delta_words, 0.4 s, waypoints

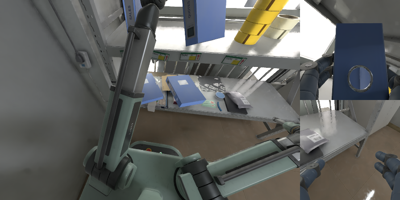R 774 521 235, 69 55 48, 66 -18 -73, 96, tips 0 -57 146, 12 56 147, -12 55 147. L 148 -26 612, 57 -30 77, 61 -47 -64, 52, tips 0 47 145, 12 -22 148, -12 -22 145. Camera 741, 0 79 62, 100 0 0

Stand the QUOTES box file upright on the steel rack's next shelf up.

R right 0 close 1t500501500i500500500m500500500 L right 9 up 18 away 25 tipaway 4 ccw 16 tipleft 9 close 15t500467494i500536482m500513496
